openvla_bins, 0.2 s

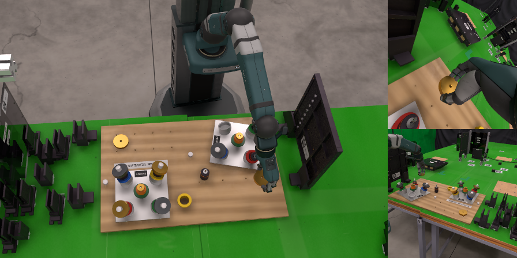R 243 168 1438, -15 37 92, 31 90 -32, 48, tips 15 15 124, 21 78 125, 4 78 125. Base. Camera 1448, 6 -48 -88

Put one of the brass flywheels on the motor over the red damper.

131 103 129 149 115 121 88 128 128 128 128 128 128 128 128 128 128 128 128
